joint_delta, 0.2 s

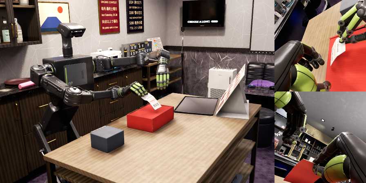R joints 73 -4 -98 87 -33 -86 105, 557 171 172, 90 22 -37, 39 -4 92, 0, tips 15 38 124, 21 50 125, 4 53 124, -12 47 121, -27 49 109. L joints 97 57 -84 78 115 -61 -35, 578 276 195, 12 -13 -98, -61 78 -17, 36, tips 15 -21 124, 21 -72 125, 4 -72 125, -13 -73 122, -27 -75 109. Torso joints 348. Base. Camera 1680 -953 592, -70 67 -25, 69 72 -3

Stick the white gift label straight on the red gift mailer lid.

R450495522480456508505500t501504499i500497499m500499500r499500500l500500500 L499500500500500501500501t500500500i500501500m500500500l500500500 B500500500
